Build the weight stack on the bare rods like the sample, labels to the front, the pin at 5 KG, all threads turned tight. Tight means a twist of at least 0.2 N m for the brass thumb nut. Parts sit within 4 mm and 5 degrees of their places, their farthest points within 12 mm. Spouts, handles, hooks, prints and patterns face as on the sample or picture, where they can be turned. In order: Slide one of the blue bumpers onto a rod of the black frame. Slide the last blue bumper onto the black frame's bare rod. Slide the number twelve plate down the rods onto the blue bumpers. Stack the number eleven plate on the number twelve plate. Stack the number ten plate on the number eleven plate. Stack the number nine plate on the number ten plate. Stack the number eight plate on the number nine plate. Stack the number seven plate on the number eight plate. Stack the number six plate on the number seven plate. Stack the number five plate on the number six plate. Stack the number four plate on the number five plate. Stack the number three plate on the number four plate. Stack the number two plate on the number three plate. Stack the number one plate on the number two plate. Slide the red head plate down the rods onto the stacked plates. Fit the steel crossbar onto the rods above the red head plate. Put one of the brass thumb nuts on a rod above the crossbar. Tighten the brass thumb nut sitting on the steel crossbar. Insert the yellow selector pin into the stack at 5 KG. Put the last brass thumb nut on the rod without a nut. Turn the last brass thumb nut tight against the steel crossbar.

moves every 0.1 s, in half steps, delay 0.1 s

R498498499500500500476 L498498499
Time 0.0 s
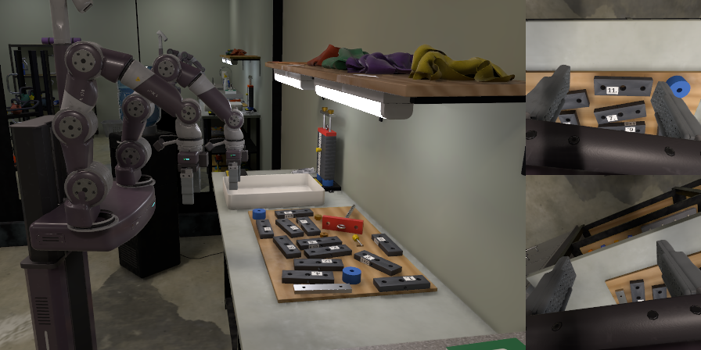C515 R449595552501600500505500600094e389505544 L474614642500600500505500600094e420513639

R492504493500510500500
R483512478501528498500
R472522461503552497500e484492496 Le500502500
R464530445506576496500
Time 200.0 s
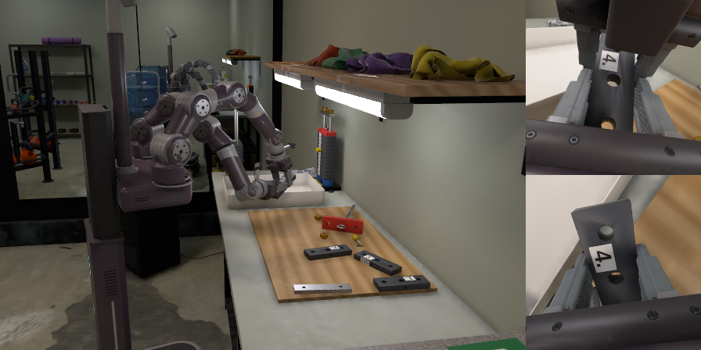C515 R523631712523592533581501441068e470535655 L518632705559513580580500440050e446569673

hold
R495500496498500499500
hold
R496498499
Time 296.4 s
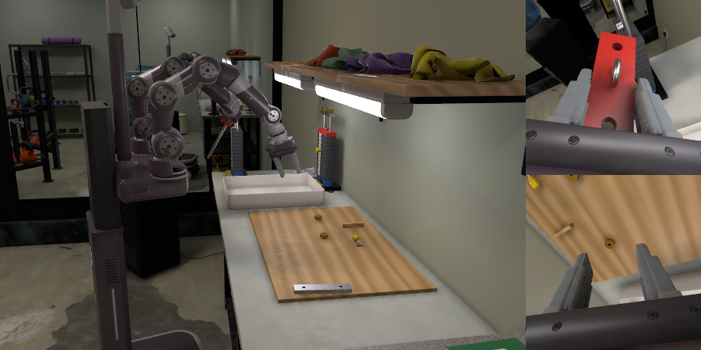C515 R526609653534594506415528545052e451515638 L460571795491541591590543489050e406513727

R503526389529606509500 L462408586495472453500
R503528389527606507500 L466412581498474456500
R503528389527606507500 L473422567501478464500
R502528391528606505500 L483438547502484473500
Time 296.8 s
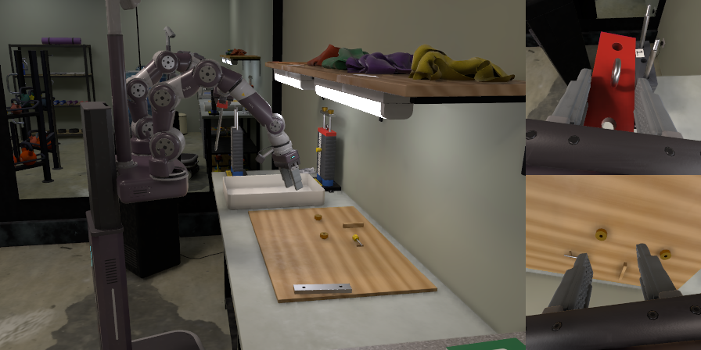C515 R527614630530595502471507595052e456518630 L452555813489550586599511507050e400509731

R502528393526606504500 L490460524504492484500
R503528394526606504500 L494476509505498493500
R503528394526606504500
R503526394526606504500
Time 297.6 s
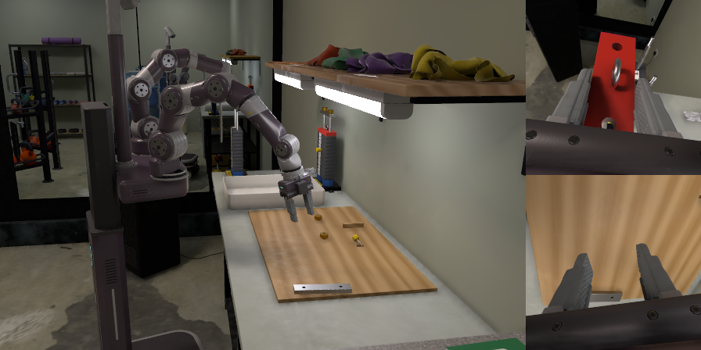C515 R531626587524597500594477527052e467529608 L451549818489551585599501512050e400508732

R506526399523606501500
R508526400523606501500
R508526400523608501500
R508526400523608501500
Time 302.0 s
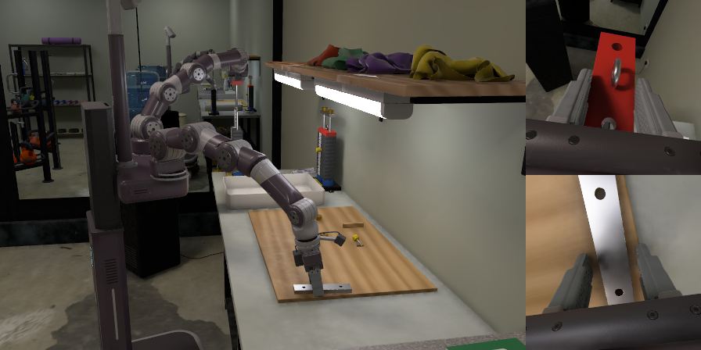C515 R536659540521598500504500400040e476573581 L469535850489551585599500512050e424523757

R498498499500500500460 L497492497504500500500
hold
R496484499
R496462499
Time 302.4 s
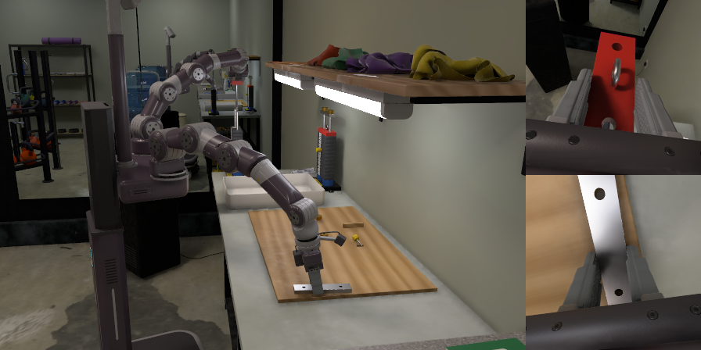C515 R535658540520598501504500400032e476573581 L469535850490550586599500512050e424523757

R498444499
R498436499501500498500
R497450501e500462500 Le503504499
R496472499e503478499
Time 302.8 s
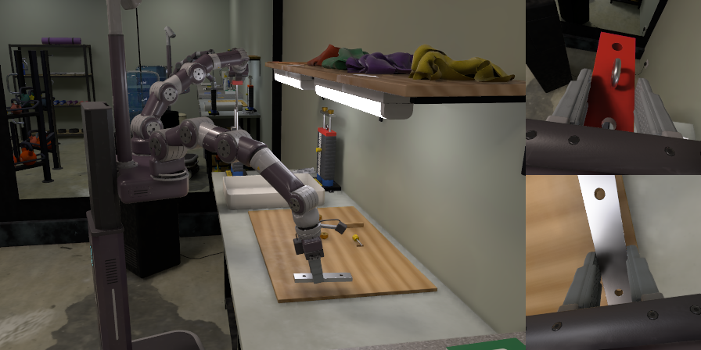C515 R535648540520598501504500400032e476564581 L469535850490550586599500512050e424523757

hold
hold
R498496499
L493492497504500501500
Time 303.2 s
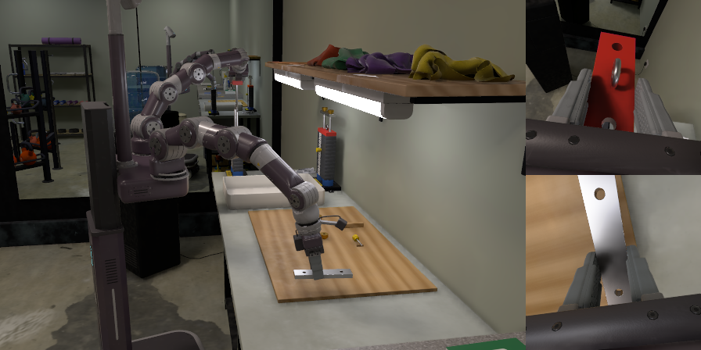C515 R536647540520598501504500400032e476563581 L469535850489550586599500512050e424523757

L491496496506500500500
L493500497506500500500
L494504498
L496504499
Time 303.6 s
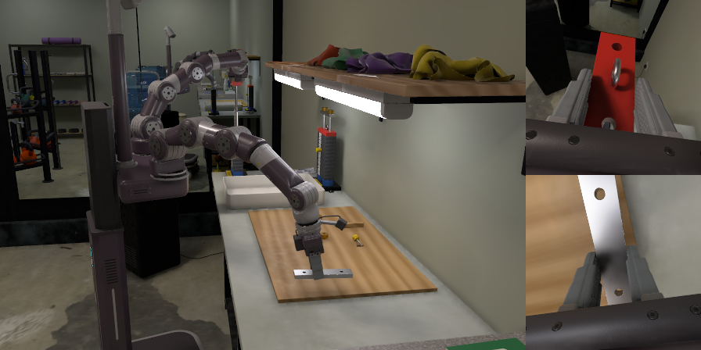C515 R535647540520598501504500400032e476563581 L469536850489548587599500512050e423522756

L496504499503500499500
L494502498
hold
L494494498503500499500
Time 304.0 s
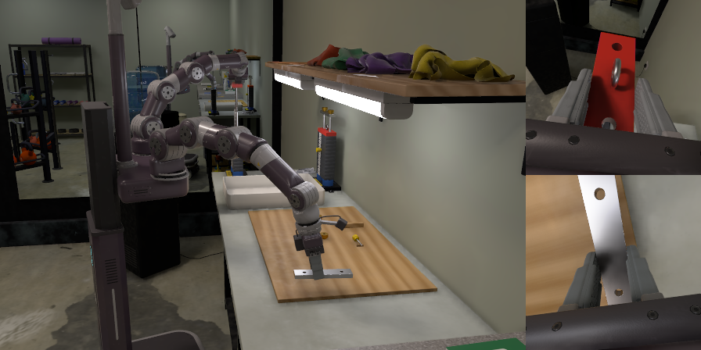C515 R536647540520598501504500400032e476563581 L469538850489549587599500512050e423522756

hold
hold
L496494500
L496494500504500501500
L496498500
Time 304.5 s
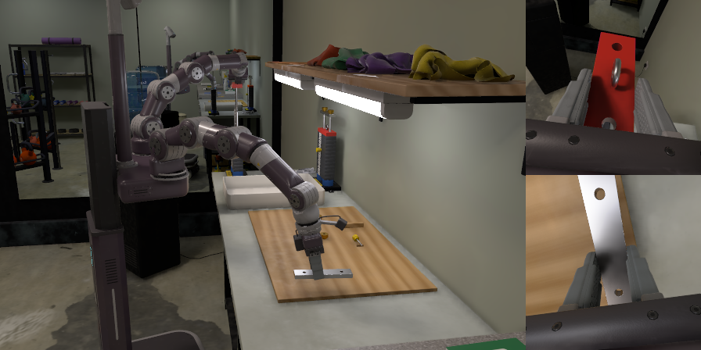C515 R536647540520598501504500400032e476563581 L469539850489549587599500512050e423522756

L496500500
L496504500
L494504500
L494504498
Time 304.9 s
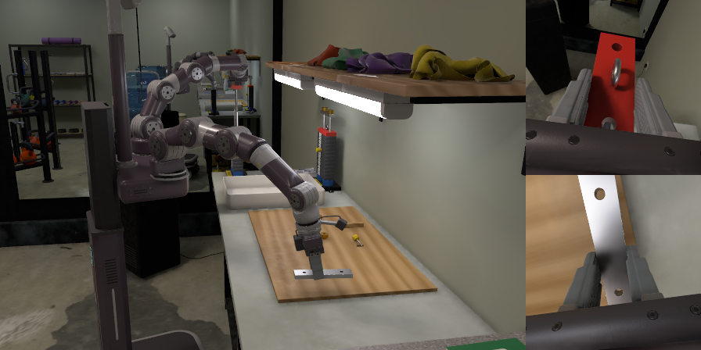C515 R536647540520598501504500400032e476563581 L469541850489548587599500512050e423522755

L494504498
L496504499
L496502499502500501500
L496504499
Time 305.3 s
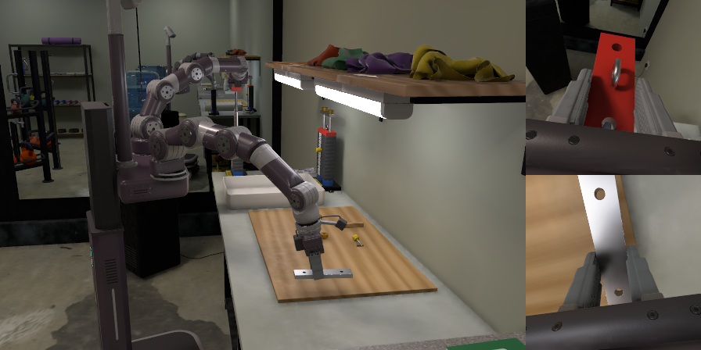C515 R536647540520598501504500400032e476563581 L469543850489548587599500512050e423522755

L494504498
L494504498
L494502498
L496504499
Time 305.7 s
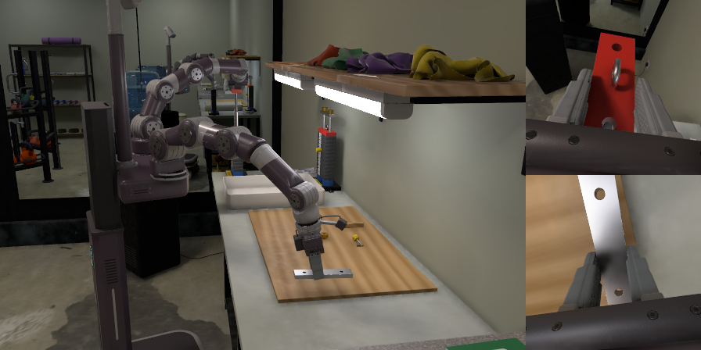C515 R536647540520598501504500400032e476563581 L469545850489549587599500512050e422523755

L496504499
L496506499
L494504500
L494502500
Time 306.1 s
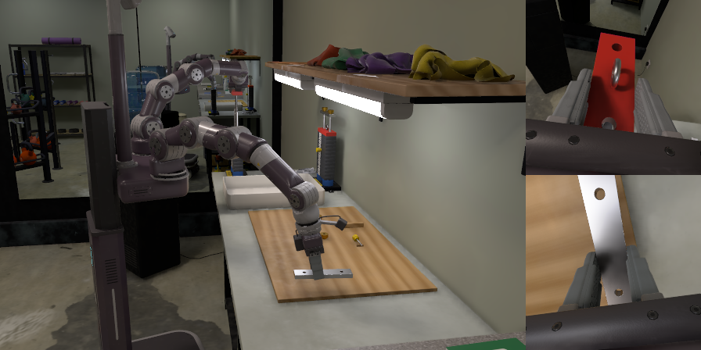C515 R536647540520598501504500400032e476563581 L469548850489549587599501512050e422523755

L494502498
L496504499
L496504499
L496504499
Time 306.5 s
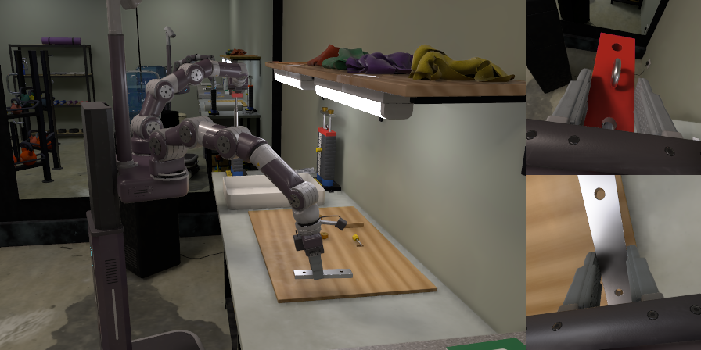C515 R536647540520598501504500400032e476563581 L469551850489549587599500512050e422524755

L494504498
L494502498
L494502498
L496504499
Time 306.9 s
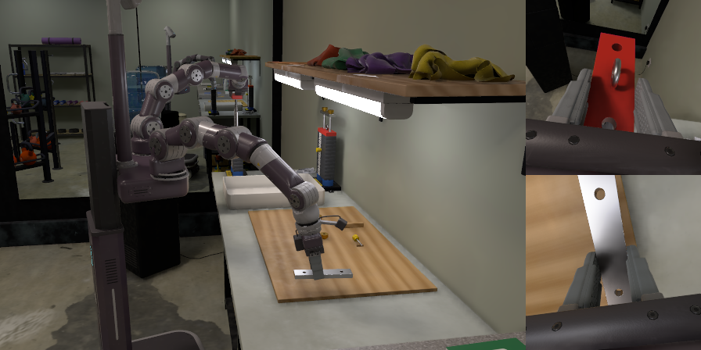C515 R536647540520598501504500400032e476563581 L468553850489549587599500512050e422524755

L496504499
L496504499
L496504499
L494504498
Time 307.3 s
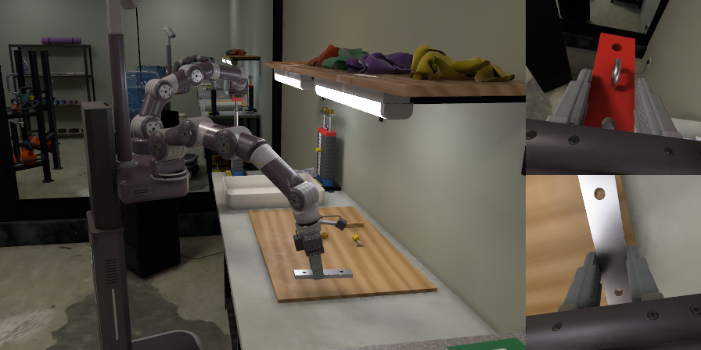C515 R536647540520598501504500400032e476563581 L469556850489549587599500512050e422525755

L494504498
L494504500
L496504500
L496504499
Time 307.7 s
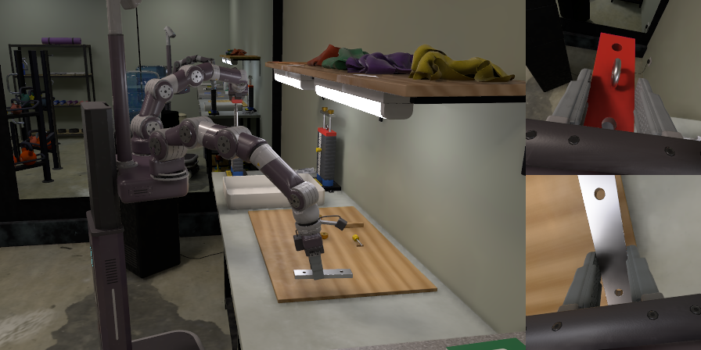C515 R536647540520598501504500400032e476563581 L468558850489549587599500512050e422525755

L496504499
L496502499
L494502498
L494504498
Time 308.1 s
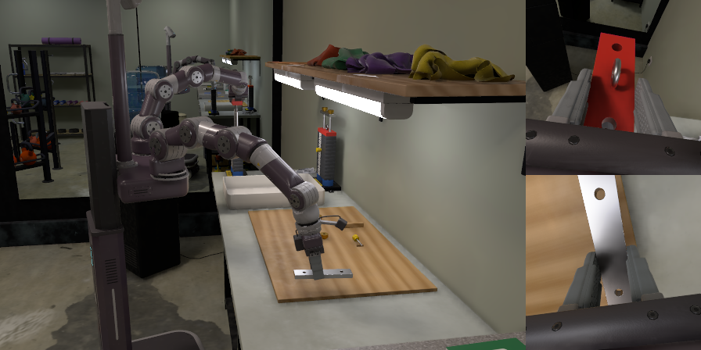C515 R536647540520598501504500400032e476563581 L469560850489549587599501512050e422526755

L496504499
L496504499
L496504499
L494504498
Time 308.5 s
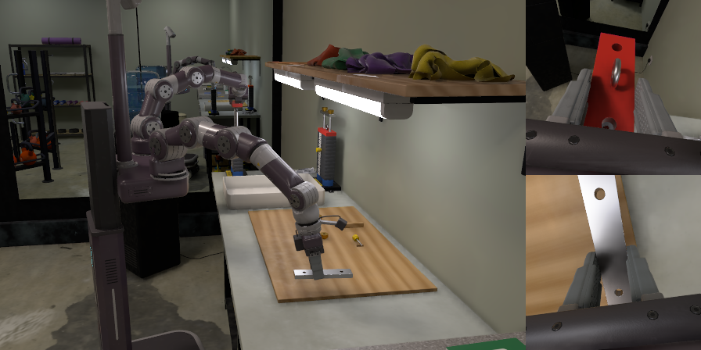C515 R536647540520598501504500400032e476563581 L469563850489549587599501512050e423527755

L494502498
L496504499
L496504500
L496504500
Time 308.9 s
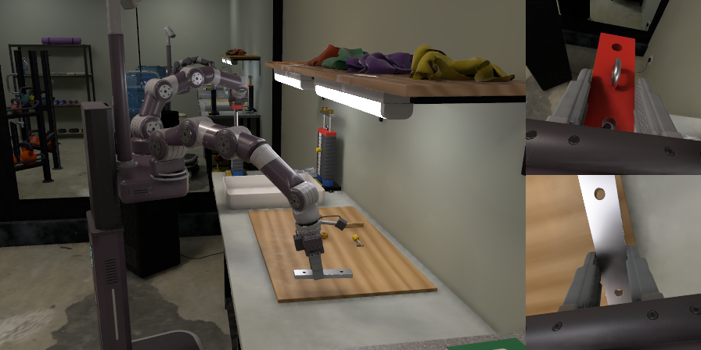C515 R536647540520598501504500400032e476563581 L469566850489549587599501512050e423527756

L496504499
L496504499
L494502498
L494498498
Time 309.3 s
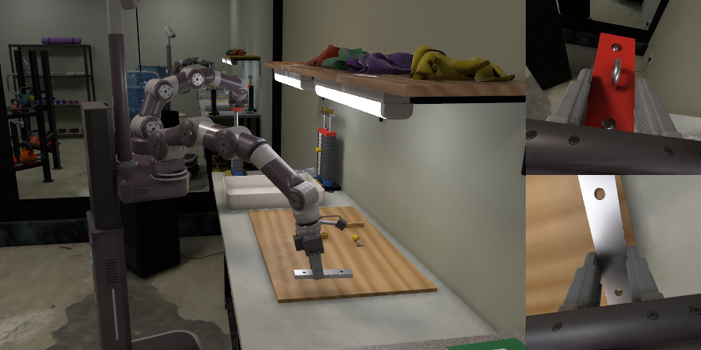C515 R536647540520598501504500400032e476563581 L469568850489549587599500512050e423528756

hold
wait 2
L496494499504500500500
L496496499
L496500499504500500500
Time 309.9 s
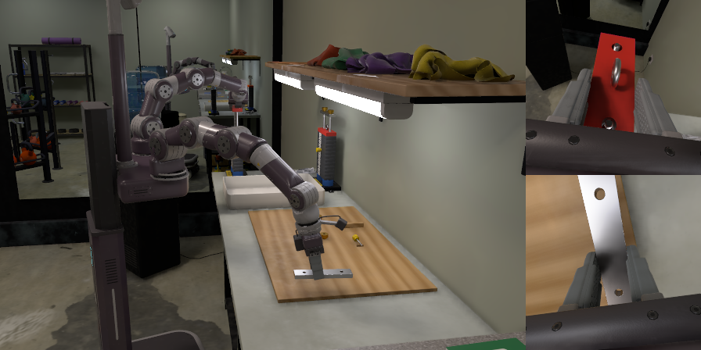C515 R536647540520598501504500400032e476563581 L468569850489548587599500512050e423528756

L496502499
L496504500
L496504500
L494504498
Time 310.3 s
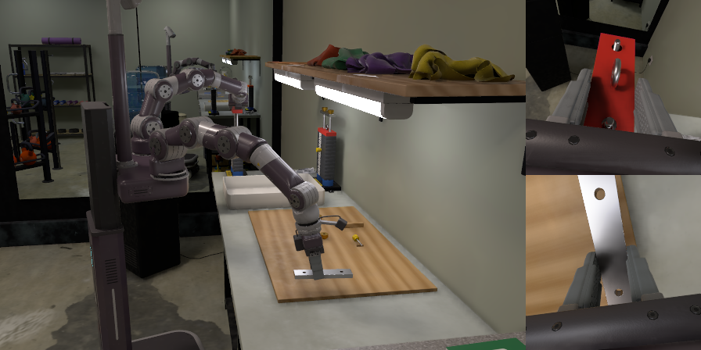C515 R536647540520598501504500400032e476563581 L469571850489548587599500512050e423529756

L494504498
L496502499
L496502499
L496504499
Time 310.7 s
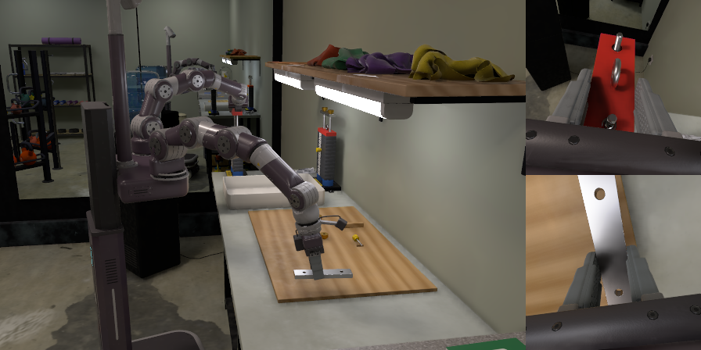C515 R536647540520598501504500400032e476563581 L468573850489548587599500512050e423530756

L496504499
L496504499
L496504499
L496504499
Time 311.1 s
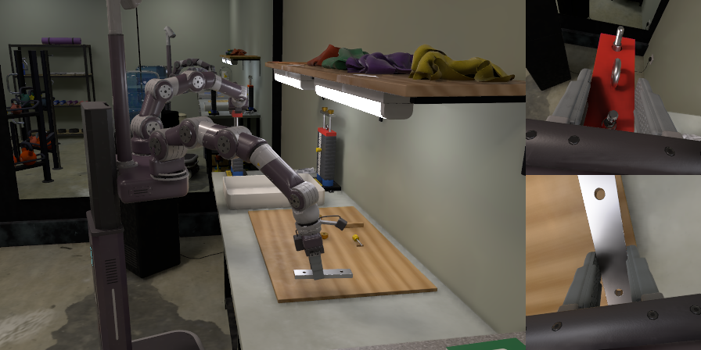C515 R536647540520598501504500400032e476563581 L468576850489548587599500512050e424531756

L496504499
L496504499
L496504499
Re502502501 L496502499e507500505
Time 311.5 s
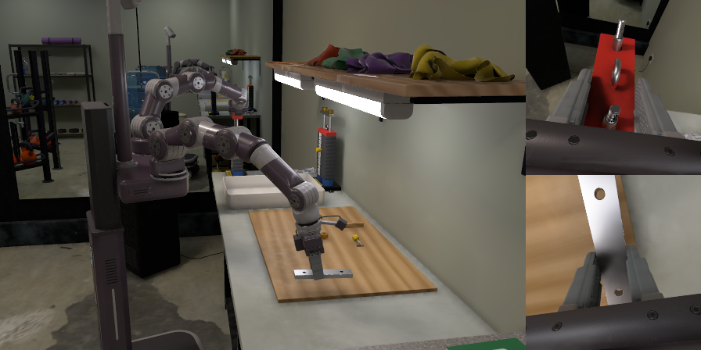C515 R536647540520598501504500400032e476563581 L469578850489548587599500512050e424532756

L496502499
L496502499
L494506498
L496504499
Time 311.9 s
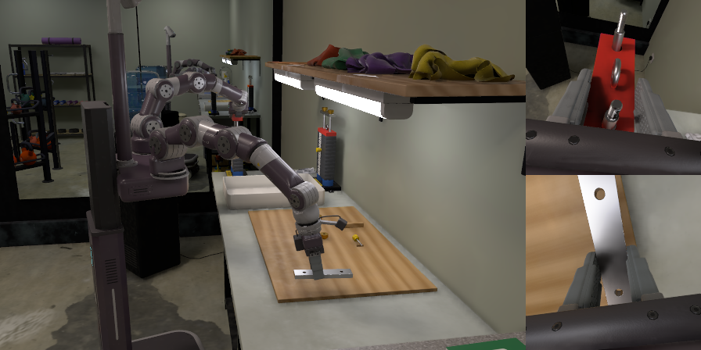C515 R536647540520598501504500400032e476563581 L469581850489548587599500512050e424532757

L496504499
L496504499
L496504499
L496504499
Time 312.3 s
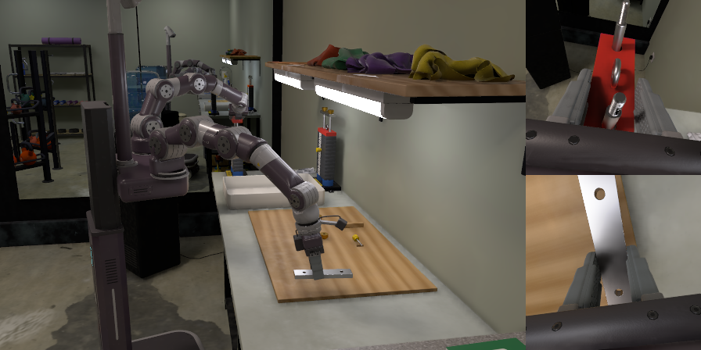C515 R536647540520598501504500400032e476563581 L469583850489548587599500512050e425533757

L496504499
L496504499
L496504499
L496502499
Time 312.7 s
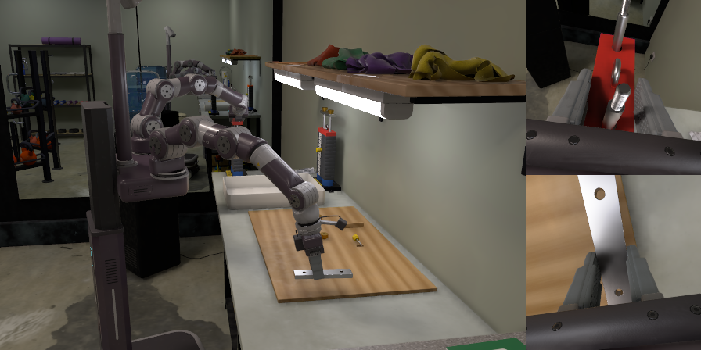C515 R536647540520598501504500400032e476563581 L469586850489548587599500512050e425535757

L496502499
L494504498
L494504498
L496504499
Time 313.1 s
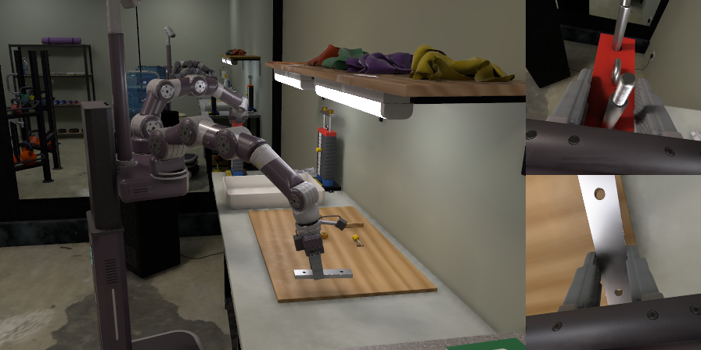C515 R536647540520598501504500400032e476563581 L468588850489548587599500512050e425536758

L496504499
L496504499
L496504499
L496504499
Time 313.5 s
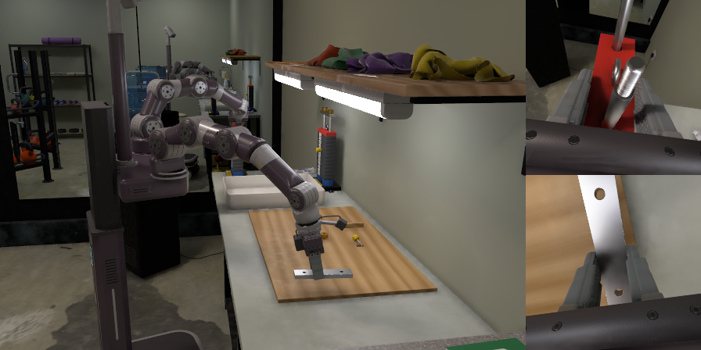C515 R536647540520598501504500400032e476563581 L469591850489548587599500512050e426537758

L496502499
L496498499
L496494499
hold
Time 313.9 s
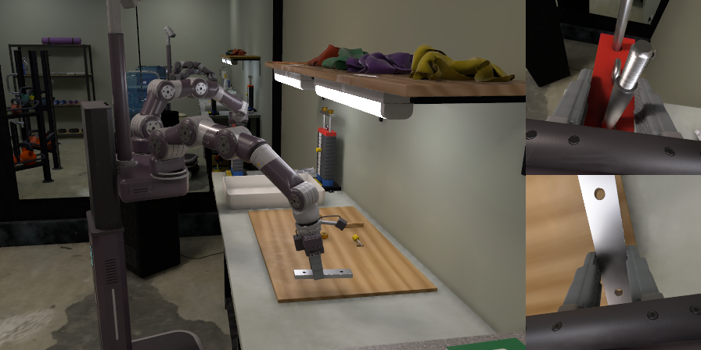C515 R536647540520598501504500400032e476563581 L469592850489548587599500512050e426538758

hold
L496498500500500500515
hold
hold
L497502503
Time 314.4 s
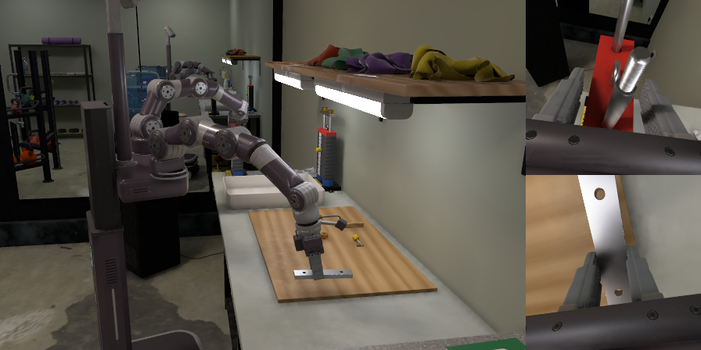C515 R535647540520598501504500400032e476563581 L468592850489548587599500512065e426538758

hold
hold
L496498494
L499492476
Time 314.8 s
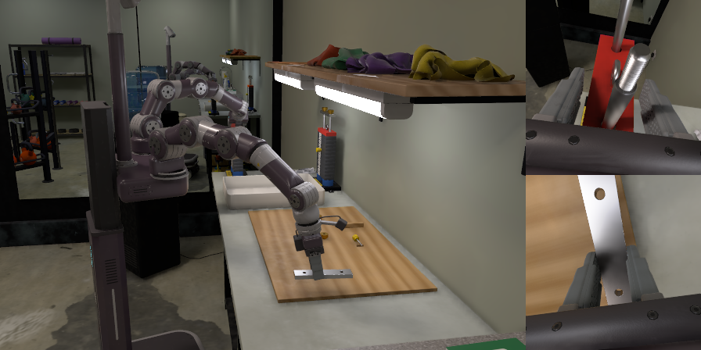C515 R536647540520598501504500400032e476563581 L468592850489548587599500513065e426538758

L502486451
L506482425
L507478412
L504480424
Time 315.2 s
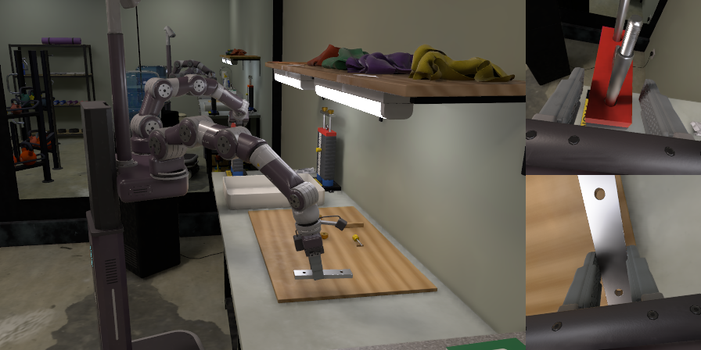C515 R535647540520598501504500400032e476563581 L470589840489547587599500512065e425534752

L503486449
L501494477
L498500495
hold
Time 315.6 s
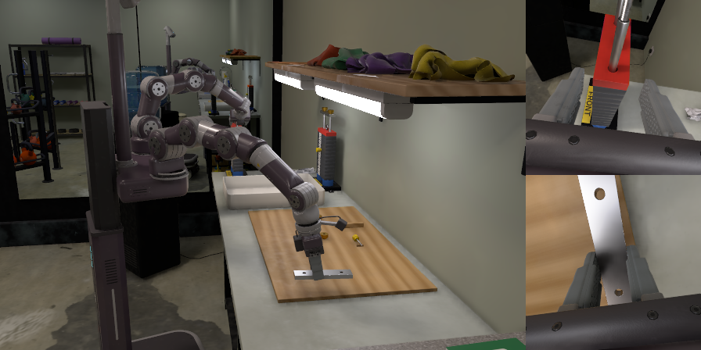C515 R536647540520598501504500400032e476563581 L471586828489548587599500512065e424529746

hold
hold
hold
L497500503
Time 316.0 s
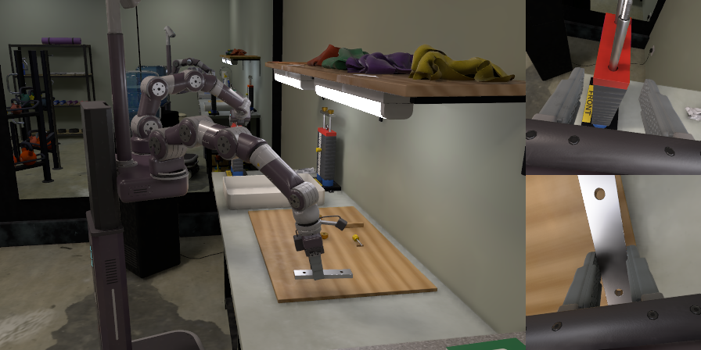C515 R536647540520598501504500400032e476563581 L471587828489548587599500512065e424529746

hold
hold
hold
hold
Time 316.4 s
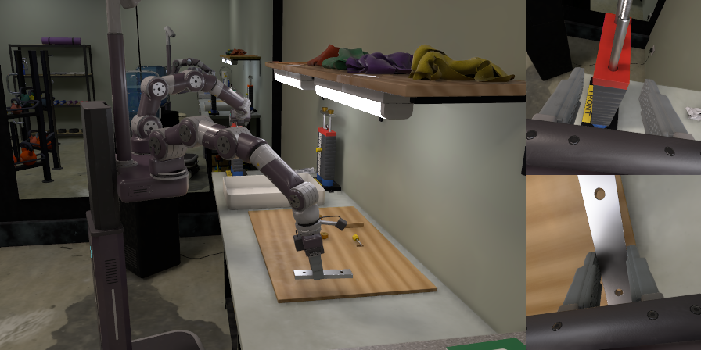C515 R536647540520598501504500400032e476563581 L471587828489548587599500513065e424530746

R497488501 L496494500
R497478501e500482500 L497482501e501486498
R497462501e500466500 L497468503e502468501
R497446501e501452498 L495454502e504454501
R497440503e500444500 L495446502e502446501
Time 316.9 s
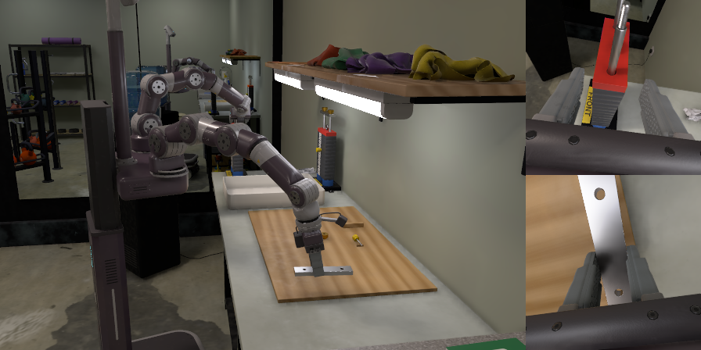C515 R536642540520598501504500400032e476557581 L471582828489548587599500512065e424523746

R497434501e500442500 L497438501e501446498
R497436501e500446500 L497442501e501450498
R497442501e500450500 L497448501e501452498
R495448502e500454500 L495452502e502454501
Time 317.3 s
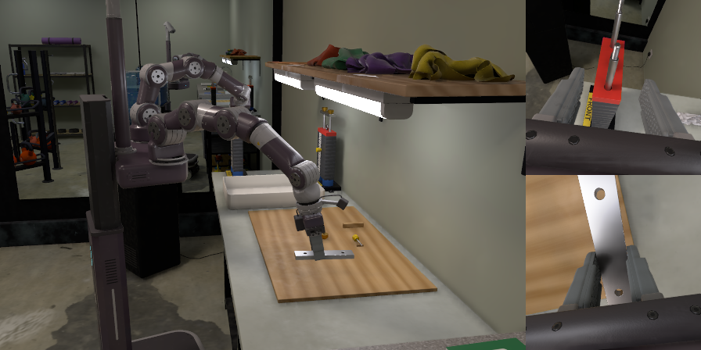C515 R536630540520598501504500400032e476545581 L472570828489548587599500513065e424512746

R497452501e500458500 L495456502e502458501
R497460501e501466498 L495466502e504462501
R497476503e501480498 L497482501e506476502
L497494501
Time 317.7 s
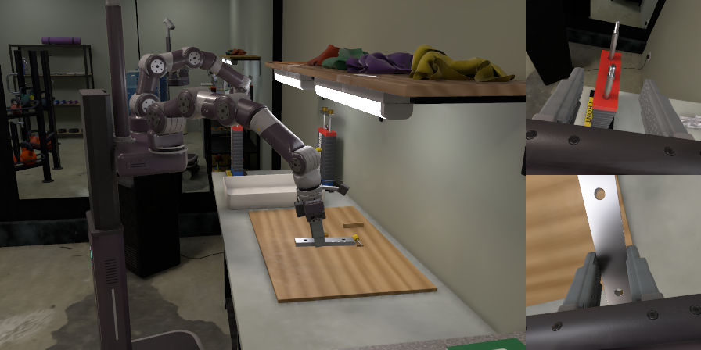C515 R536622540520598501504500400032e476538581 L471562828489548587599500513065e424505746

hold
hold
hold
R496492505499498497500
